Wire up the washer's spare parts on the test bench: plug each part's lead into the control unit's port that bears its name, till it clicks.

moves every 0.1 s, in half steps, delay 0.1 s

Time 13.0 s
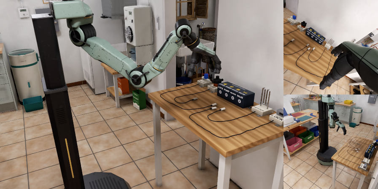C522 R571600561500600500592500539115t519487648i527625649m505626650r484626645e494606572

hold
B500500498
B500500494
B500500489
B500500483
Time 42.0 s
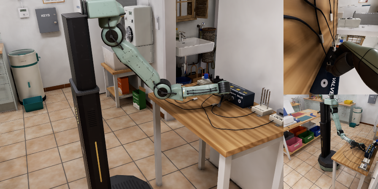C522 R634672636572560536457497590001t520542648i522570649m509554576r487551568e524634596

R523500508
R523500508500498498500
R523500508
hold
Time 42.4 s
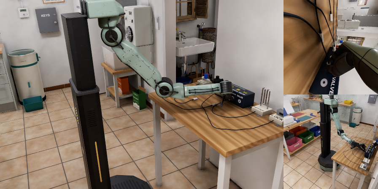C522 R635671636570560538454497589000t521543647i521571649m509554576r487551567e527632596

Ri508461480
hold
R516500504
R508502503498506498500
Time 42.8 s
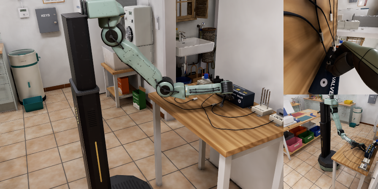C522 R636671637570560538454497589000t522544647i521571649m509554576r487551567e528631596

R500502500498510498500
R496502499500512498500
R494502499500510500500
hold
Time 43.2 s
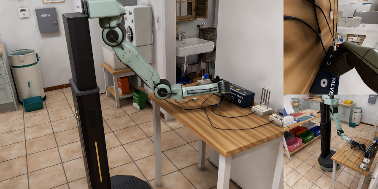C522 R635672637573559533460498592000t520543647i521571650m509554576r487551567e523635597

R496500497
hold
hold
R500500500
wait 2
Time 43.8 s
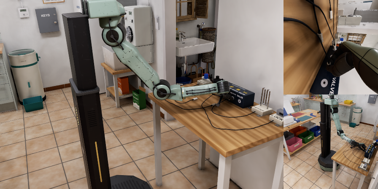C522 R635672637573560533461498592000t520543647i521571650m509554576r487551567e522636597

hold
R500500500
hold
Rt507538482i508462480
hold
Rt504527489i505472488
R498500498t501508497i501491497
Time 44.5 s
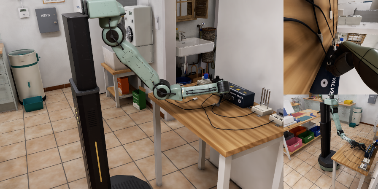C522 R635672637573560533461498592000t520543647i521571650m509554576r487551567e522636597

R497502495t499500500i499500500
Rt500499500i499500500
Ri500500499
Rt501500499i500500499
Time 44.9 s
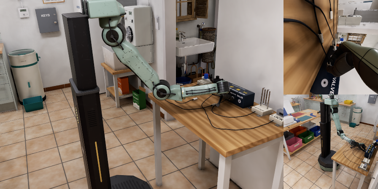C522 R635672636573560532461498592003t519541648i521574650m509554576r487551567e522636597

Rt501497499i500502499
Rt501496500i500503500
hold
Rt500497500m500500502r500499502
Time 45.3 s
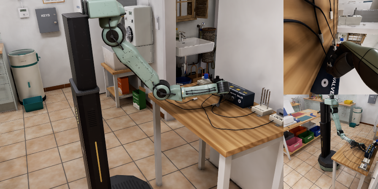C522 R635672636573560532461498592008t520538647i521577649m509554576r487551567e522636597

R500496500t499497501m500499507r500498506
R500488500r500497508
R494478499m500497506r500498508
R474464496m500498505r500499506
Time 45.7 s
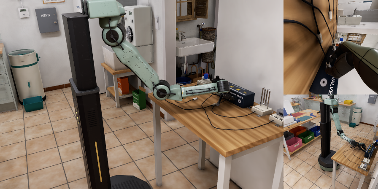C522 R634670636573560532461498592011t519535648i521578650m509552583r487549574e522636597

R453456493498500502500r500500504
R431470488497500504500m499500503
R417490485497502506500m499501502r500500502
R413506485497502506500r500500501
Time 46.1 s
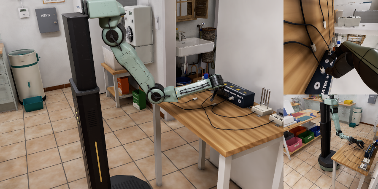C522 R622663634572562531462499592010t519535648i521578650m508550587r487548579e514641597

R417512485497500506500m500501502
R427518487497500506500m500501502
R445518490497500504500
R466514495m500501501
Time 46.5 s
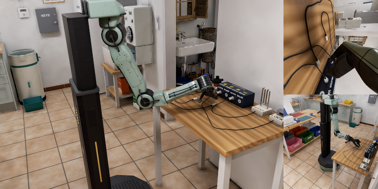C522 R605666631571565529463500593011t519535648i521578650m508552589r487548580e499649597

R484508498
hold
hold
R500500500
hold
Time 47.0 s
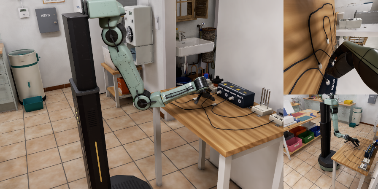C522 R602667630570565529462500593011t519535648i521578650m508552590r487548580e495650597

hold
R508510503502500498500
R515520506503500494500
R519536507506498489500
R517550507508498487500
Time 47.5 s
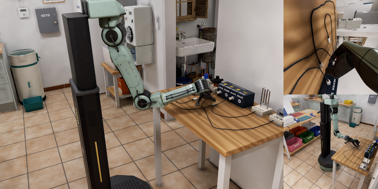C522 R604670631572562530462499593011t519535648i521578650m508552590r487548580e495650597

R509546505505500491500
R504534503
R500520500
R500510500
